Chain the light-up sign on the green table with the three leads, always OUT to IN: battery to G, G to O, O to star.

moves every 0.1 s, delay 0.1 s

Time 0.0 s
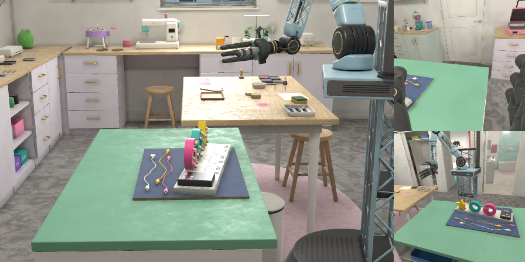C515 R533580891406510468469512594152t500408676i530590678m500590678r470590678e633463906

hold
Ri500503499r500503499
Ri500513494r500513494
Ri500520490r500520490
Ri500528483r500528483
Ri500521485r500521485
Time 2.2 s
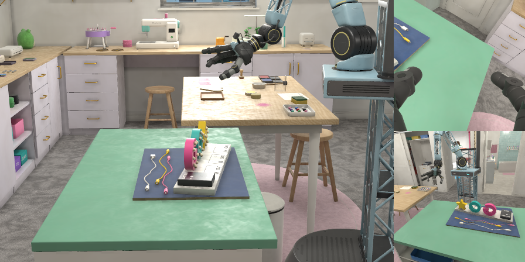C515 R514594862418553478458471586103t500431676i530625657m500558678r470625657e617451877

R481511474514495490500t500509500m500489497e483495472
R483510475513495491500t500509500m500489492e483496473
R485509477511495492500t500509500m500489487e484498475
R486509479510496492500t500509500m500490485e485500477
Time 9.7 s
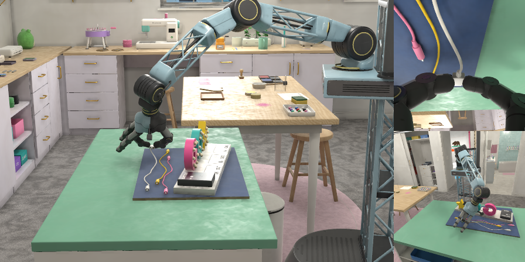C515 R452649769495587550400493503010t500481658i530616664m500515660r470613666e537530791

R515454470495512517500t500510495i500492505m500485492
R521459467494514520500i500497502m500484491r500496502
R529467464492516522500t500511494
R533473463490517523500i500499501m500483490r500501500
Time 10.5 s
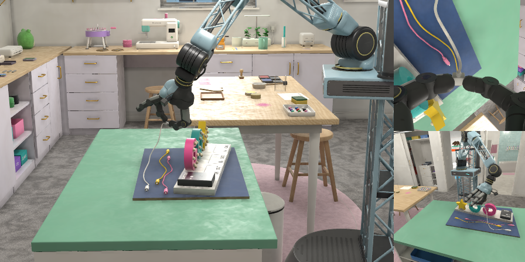C515 R471622743465585539427449545010t500481658i530608670m500515660r470606671e562493779

R534489465486515520500
R532492464485515519500t500514492i500498501m500479487r500499500
R531496462484515518500
R529501461482516518500t500515491i500499501m500477486
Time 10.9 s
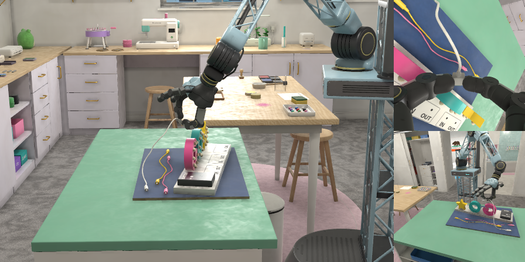C515 R484618729449580532455444569010t500481659i530606670m500515660r470606670e578484768

R527507459481516517500i500498501m500477485r500499501
R525512456480515516500e533510461
R524517456480515515500t500516490i500498501m500475484r500498501
R523520455479514515500
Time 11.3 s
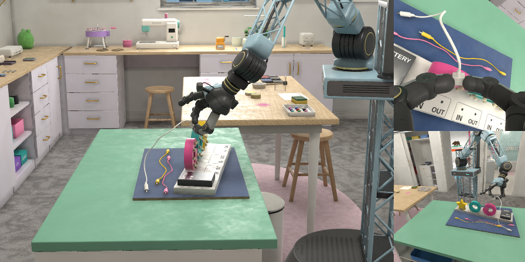C515 R494620712437574524484457589010t500481659i530604671m500515661r470605671e592484755

R521521457479513514500t500517489i500498501m500474482r500498501
R517522461480512514500
R512523469484509513500i500498501m500473481r500498501
R506525477488506513500t500518488i500498501r500498501e527535464
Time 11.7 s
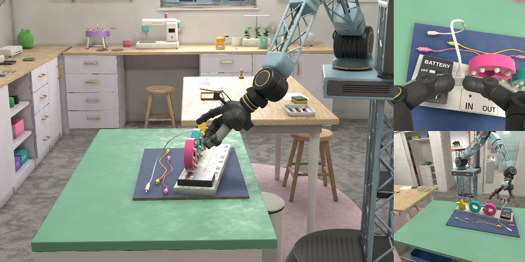C515 R503628695427567517508484598010t500481659i530603672m500514661r470603672e603494740

R501524486493504512500
R497522493497502510500t500519488i500498501m500471480r500498501
R493518499499500508500t500519487i500497502m500471479r500497502
R493516502500499507500t500517489i500494503m500474483r500494503
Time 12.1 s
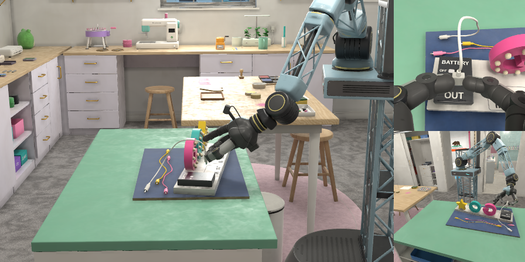C515 R503638688418555515516497599010t500481659i530601673m500514661r470601673e612510726

R495510502501500505500t500514491i500492504m500479487r500491504
Rt500512493i500493503m500481489r500494503
R499501501500500501500t500511493i500497502m500483490
R501500501
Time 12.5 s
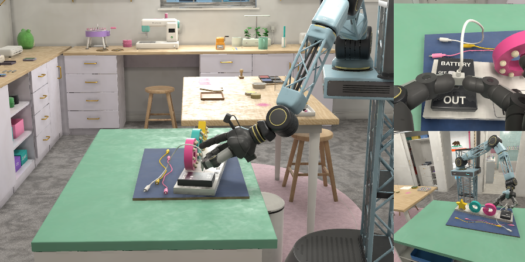C515 R501642688415551515516497599010t500481659i530594676m500514661r470593677e613514723

R501500500i500501500r500501499
hold
hold
hold
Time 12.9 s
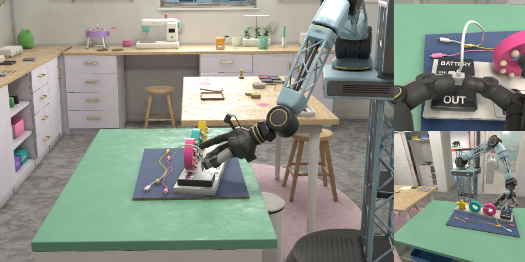C515 R501642688415550515516498599010t500481659i530593677m500514661r470593677e613514723

R499503500499500500500
R497505499498500500500
R496508499
R497508499498500501500
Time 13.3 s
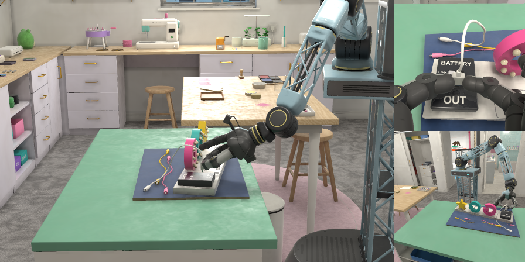C515 R501643688415551514516499599010t500481659i530594677m500514661r470594676e613515723

R499507500
R500506500
R500504501
R500504501
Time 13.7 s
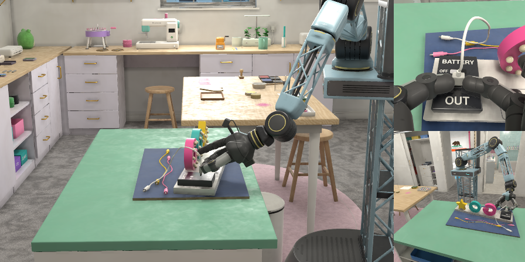C515 R500646688414550513516501599010t500481659i530594677m500514661r470594676e612518722

Rt500512493i500501499m500481489
Rt500514491m500478486
Rt500516489m500475483
Rt500518488m500472481
Rt500520487m500470478
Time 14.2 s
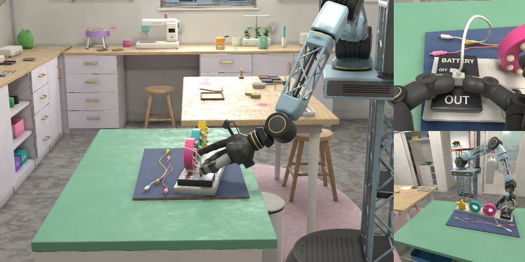C515 R500646688414550513516501599010t500481659i530594676m500514661r470594676e612518722

R501502500t500522485m500467475
R501503500
hold
R501504500501499501500
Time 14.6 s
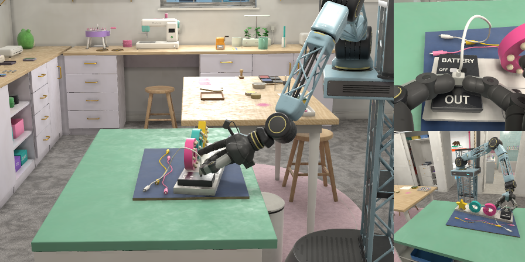C515 R500646688414550513516501599010t500481659i530594676m500514661r470594676e612519722

R501504500
hold
R501504500
hold
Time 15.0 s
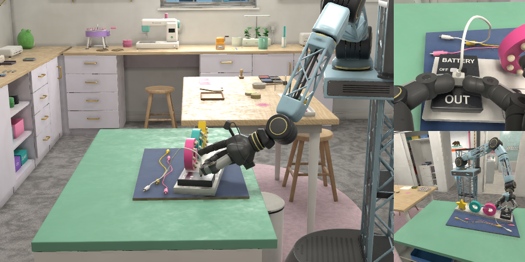C515 R500647687414549513515500599010t500481659i530594676m500514661r470594676e613519721

hold
R500504500497498500500e506502497
R500504500494497500500e509500497
Re506500498
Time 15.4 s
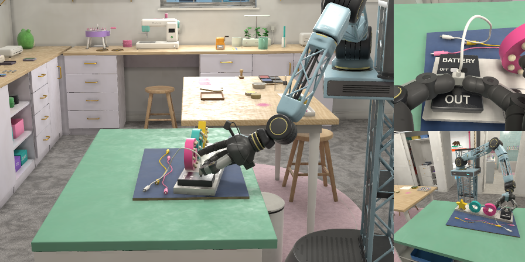C515 R500647688413548510513504599010t500481659i530594676m500514660r470594676e615519720

R500504500498499499500
hold
hold
R500501499501499500500
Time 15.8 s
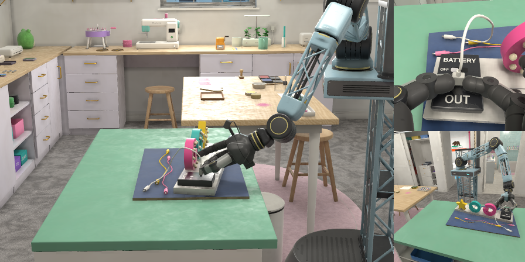C515 R500647688413549508513506599010t500481659i530594676m500514660r470594676e616519721

R500500499502498500500t500517489m500474483
R500499499t500506496m500490495
R500499499501499500500t500499500m500499500
Rm500501500
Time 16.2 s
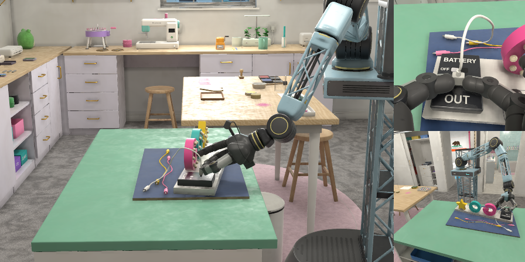C515 R500647688413549508511503599010t500481659i530594676m500514661r470594676e616519721

Rt500499500
Rt500498500m500502500
Rt500496500m500503500
Rt500494500i500510495m500507500r500510495
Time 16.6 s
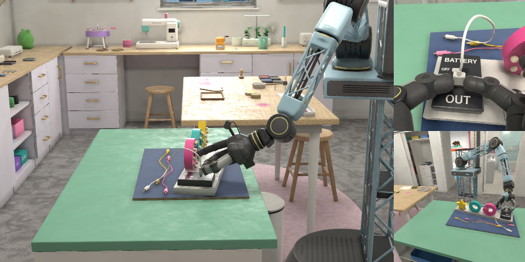C515 R500647687413549508511503599014t500479659i530594676m500516661r470594676e616519720

Rt500496499i500519489r500517491
Rt500498499i500520488m500504499r500517491
Ri500519488m500501499r500516490
Ri500513491r500514490
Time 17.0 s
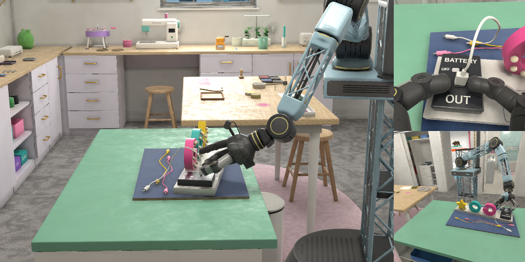C515 R500647687413549508511503599023t500476658i530613666m500522660r470611668e616519720

R500499500500501500500i500508494r500511491
R498496500500505500500i500503497
R495494500501509499500t500501500i500501499r500503497
R492492501501512499500i500502498
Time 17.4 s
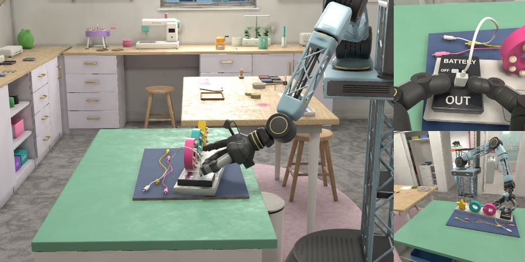C515 R500646687413549511515503599023t500475658i530622659m500522660r470623658e615519721

R491493502501512500500t500502500i500503497m500498500r500501499
R494496502501509500500t500505500m500495500
R497500501501506500500
Rt500504500m500495500
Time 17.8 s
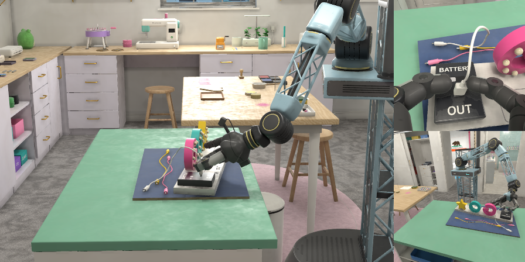C515 R497644688416549524529501596017t500479658i530621660m500519660r470624657e609520722

Rt500503500m500495500
Rt500503500m500495500
Rt500504500m500495500
Rt500504500m500495500
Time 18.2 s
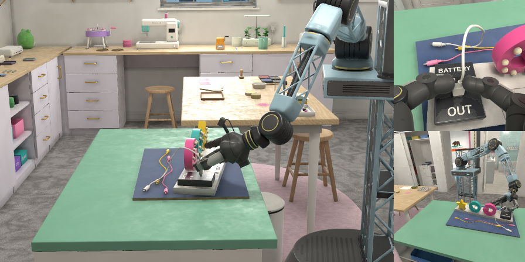C515 R497644688417549526530501595008t500482658i530621660m500514660r470624657e608521722

Rt500500499m500499499
Rt500508495i500502498m500487492r500497503
Rt500516490i500498501m500476484r500493506
R501500499t500521487i500495504m500470478r500493506
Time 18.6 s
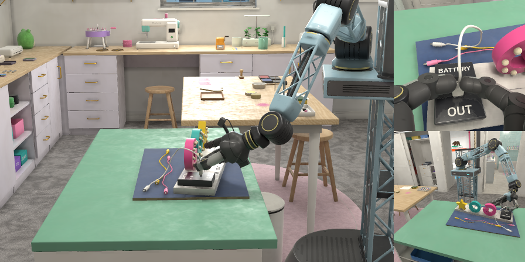C515 R497644688417549526530501595001t500485657i530620661m500509658r470623658e608521722

R503499499t500519488i500493505m500473481r500492506
R504499499t500520487i500495504m500471479r500492506
R504500499i500497502m500470478r500492506
R503502499t500520486r500492505
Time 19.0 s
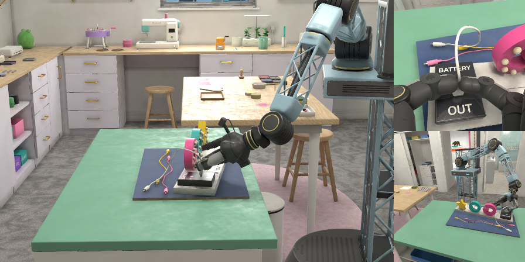C515 R497644688416549526530501595000t500486657i530608670m500508658r470613666e608521722

R502503499t500521486i500500499r500492505
R502505499i500501499m500470477r500492505
R501507500r500492505
R501508500
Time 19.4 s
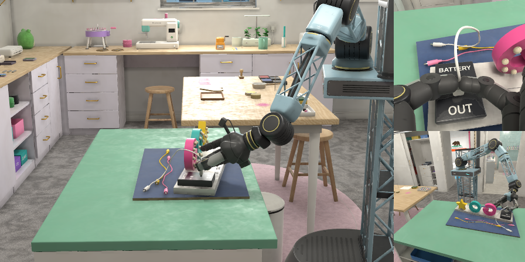C515 R497644688416548526530502595000t500487657i530603673m500508659r470603673e608522722

R502509500
R502510499
R502511499
Re503507496
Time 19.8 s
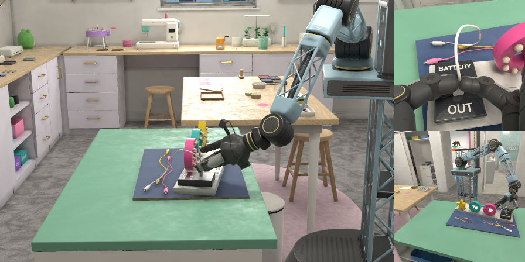C515 R497645688416548526530502595000t500487657i530603673m500509659r470599675e608523722

hold
hold
R501503499500500500500i500504498m500469477r500499500
R500500500t500516489m500474482r500503498
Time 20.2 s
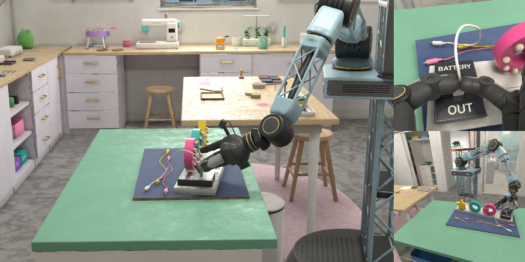C515 R497645688416548526530502595000t500487657i530603673m500509659r470599675e609523721

R500499500t500504496i500512492m500492493r500514492
Rt500492500i500516488m500509500r500522486
R504497499t500488501i500513490m500514502r500519486
R508494499t500488501i500507494m500515502r500511491
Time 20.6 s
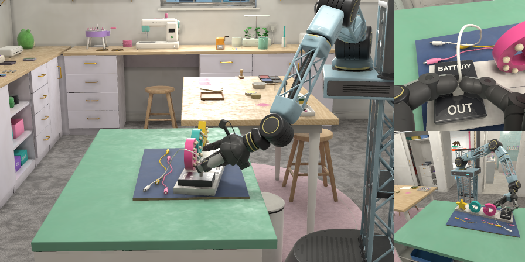C515 R497645688416548526530502595005t500484657i530616665m500512658r470616665e609523721

R512488499498500499500t500490502i500505496m500509502r500508493
R513483501496500497500t500497500i500505496m500503500r500508493
R514476502492499493500r500505496
R515470504489499490500t500502500i500505496m500499500
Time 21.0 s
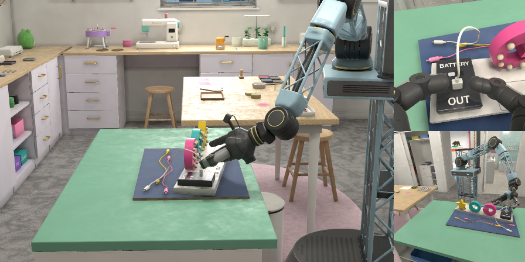C515 R502640687417551524530504595026t500474658i530621661m500523660r470624658e611517723

R515466506487499487500t500501500
R513466506486499486500t500501500e494444538
R510471506487499487500e493452537
R508477504490499490500
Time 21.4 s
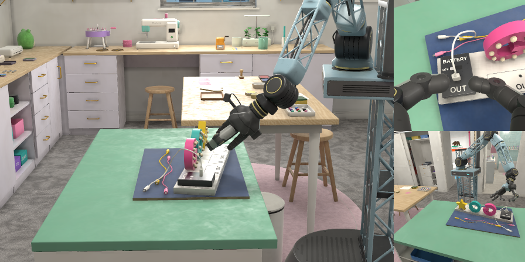C515 R508628689427567511530517594024t500475658i530624658m500523660r470625657e610496735

R504487503494499494500
hold
hold
hold
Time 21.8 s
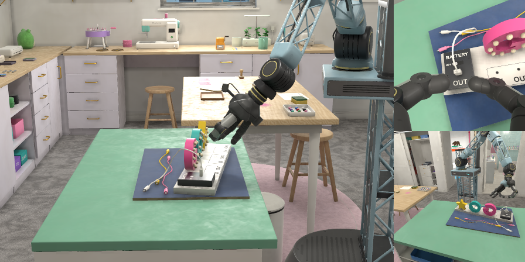C515 R510623690432573505530521593024t500475658i530624657m500523660r470625657e608486743

R500499500
R495498500501496498500t500503500m500497500
R487496500504489495500t500502499i500499500m500496499r500499501
R478494501506483493500t500507496i500496503m500488494r500495504
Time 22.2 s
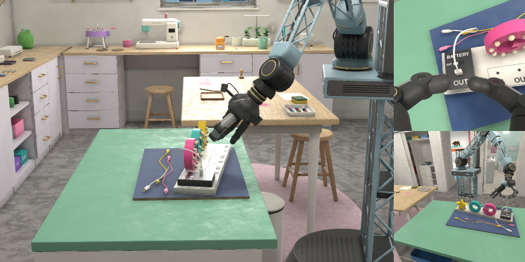C515 R509623690433574504527520594022t500476658i530624657m500521660r470625657e607486744

R474493501506479493500t500502500i500501499m500499500r500499500
R474494500505478493500t500503499i500500501m500495498r500499501
R475495500504478494500t500507498i500495504m500490496r500495504
R476496500503480495500t500499501i500501499m500503502r500502498
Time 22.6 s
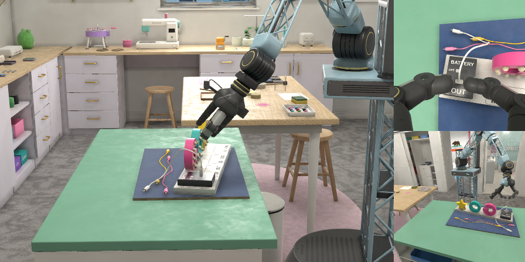C515 R499621689440580493501510600012t500480657i530623658m500515658r470623658e594483754

R479498500503481496500e469501527
R479499499502481496500r500505496e469503527
R479499499502481496500t500498501
R477500500502481497500
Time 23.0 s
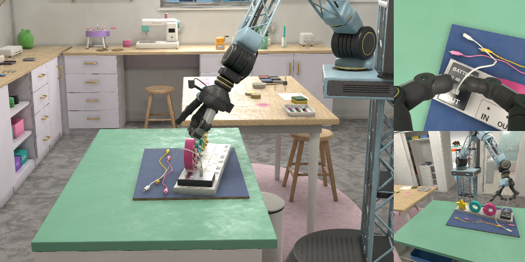C515 R490620688448584482475506597016t500479658i530624657m500518660r470625656e581483765

R477502500501481498500
R477504500500480499500
R477504500500480499500
R476505500500479499500
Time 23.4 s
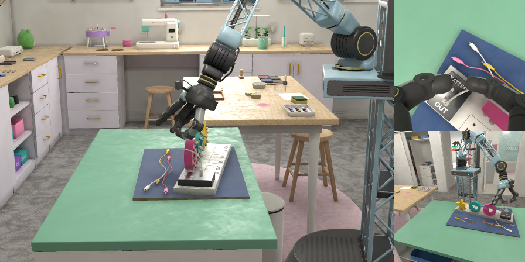C515 R482621688456585471451504587016t500479658i530624657m500519660r470625657e566488779

R474508499499478500500
R473511499498477501500
R472513500498476502500
R473515500498477503500
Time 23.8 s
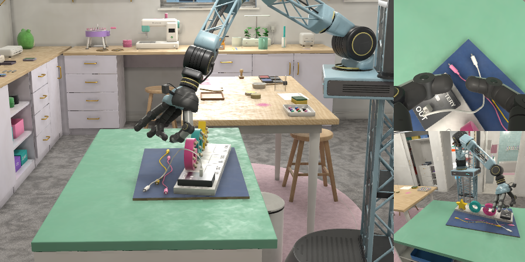C515 R471624687466585460427503568016t500479658i530624657m500519660r470625657e548502796

R475518501497479503500
R478520500496480503500e472558532
R478521501496480504500
R479526502496481505500
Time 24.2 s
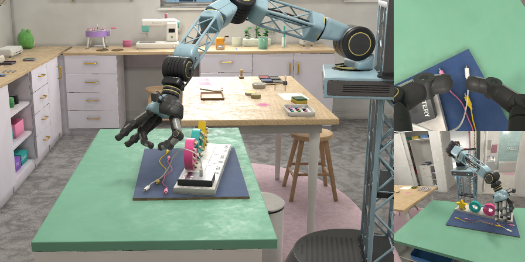C515 R462631687476583449410501544016t500479658i530624657m500519660r470625657e534524811

R482532502495483505500
R485536502495485505500
R489536503496488504500
R494534503497491503500
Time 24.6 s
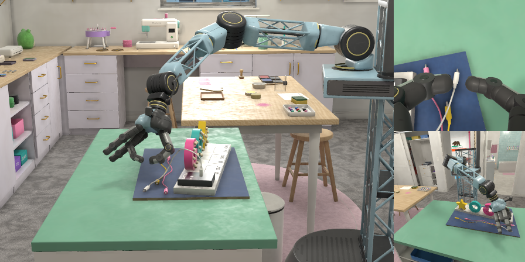C515 R454645687485578439402497520016t500479658i530624657m500519660r470625657e526554820

R499528503498495502500
R503520502
R504510500
R502503500
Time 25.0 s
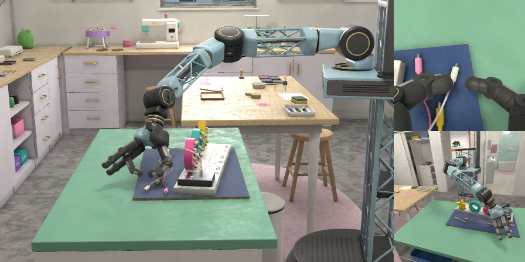C515 R455654688486577437401495516016t500479658i530624657m500519660r470625657e526563821

hold
hold
R502503499500501500500e500497498
R503508498500502500500e500497497
R504512498500503500500e500499496
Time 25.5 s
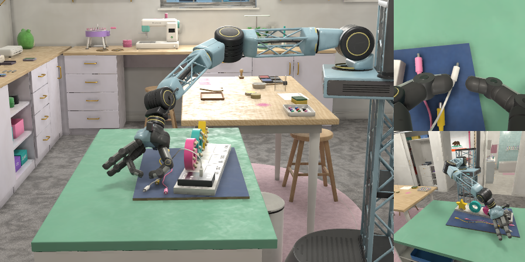C515 R455655688486577437401495516016t500479658i530624657m500519660r470625657e526563821

R503513498e500501496
R502512497500502500500
R500510496
R500508497
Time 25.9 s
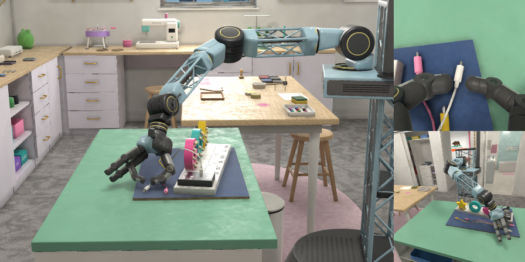C515 R456660687484577438402495520016t500479658i530624657m500519660r470625657e526564819

R499506498
hold
hold
hold
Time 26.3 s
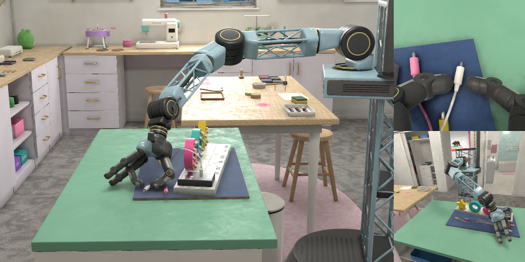C515 R456662686484577438402495520016t500479658i530624657m500519660r470625657e526565818

Rt500505500m500497500
Rt500506500m500495500
hold
Rt500504500m500495500
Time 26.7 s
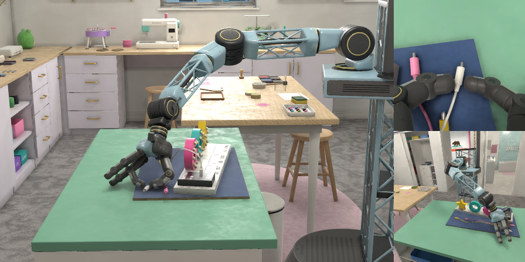C515 R456662686484577438402495520008t500483658i530624657m500515660r470625657e526565818

Rt500503500m500495500
Rt500503500m500495500
Rt500502498i500499501m500494496r500499501
Rt500510493i500494505m500482488r500496503
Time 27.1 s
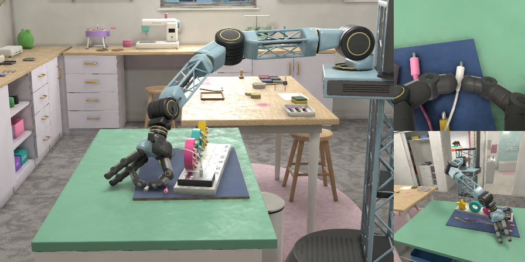C515 R456662686484577438402495520004t500485658i530624657m500513661r470625657e526565818

Rt500517487i500493506m500471478r500492506
Rt500520485i500492506m500469476r500493506
Rt500522484i500492506m500468475r500492506
Ri500492506m500468476r500492506
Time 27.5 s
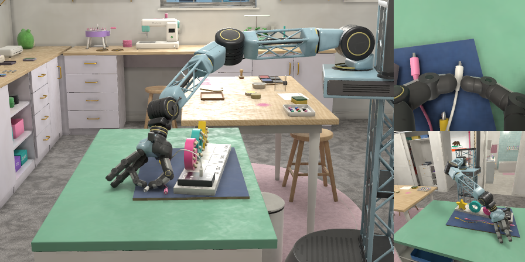C515 R456662686484577438402495520004t500484659i530617663m500511660r470618662e526565818

Rt500523483i500492505r500492506
Ri500492505r500492505
Ri500492505r500492505
R501500500i500492505r500492505
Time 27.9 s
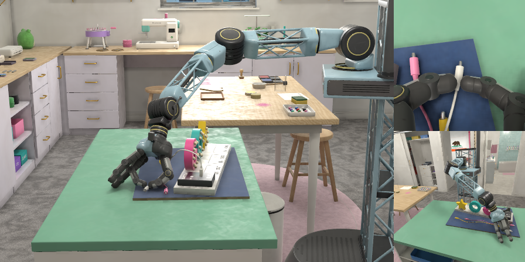C515 R455662686483577438402494520003t500485659i530607670m500511660r470613666e526564818

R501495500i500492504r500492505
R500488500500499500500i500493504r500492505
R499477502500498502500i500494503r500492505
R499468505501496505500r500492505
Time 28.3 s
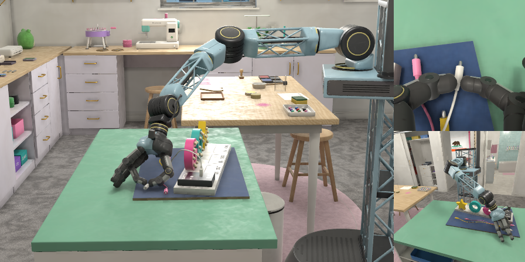C515 R456659686483577438402494519003t500485659i530598675m500511660r470605671e526563818

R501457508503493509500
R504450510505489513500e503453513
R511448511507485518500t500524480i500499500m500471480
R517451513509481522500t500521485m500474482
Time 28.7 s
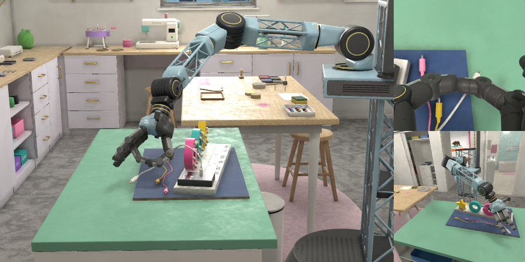C515 R457639690478577440403475504000t500487658i530595676m500504655r470599675e527544824

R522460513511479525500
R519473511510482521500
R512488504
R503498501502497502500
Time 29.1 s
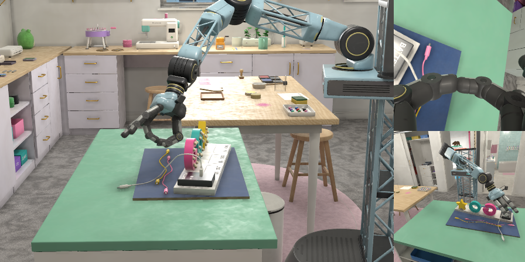C515 R464627694470576443416451479000t500488658i530594676m500505656r470599675e532524826

hold
Rt500519486i500495502m500476484r500497501
Rt500515489i500491503m500481488r500494503
R499501500500502499500t500513490i500493503m500484490
